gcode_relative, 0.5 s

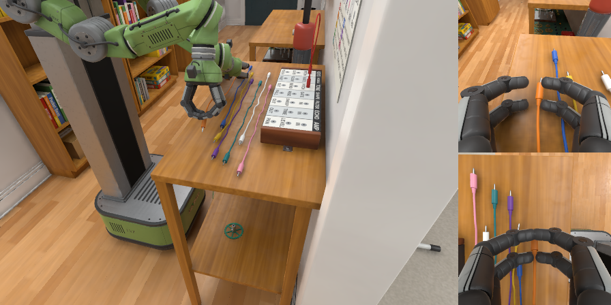R 435 -232 821, 2 -34 -94, -100 -5 0, 0, tips 18 -5 131, 18 4 132, -18 9 130, -18 -9 131. L 405 205 779, -2 85 -53, 100 3 1, 15, tips 18 16 131, 18 -16 131, -18 -16 130, -18 16 130. Base. Camera 689 -800 1183, -25 75 -61, 96 28 -4

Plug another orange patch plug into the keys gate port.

T2 G91 G1 X-0.4 Y-0.4 Z-2.0 A0.0 B0.0 C0.0 S9.4
T2 M100 (thumb) 0.0 -5.0 0.0
T2 M100 (index) 0.0 5.1 0.1
T2 M100 (middle) 0.0 4.5 0.1
T2 M100 (ring) 0.0 -4.8 0.0
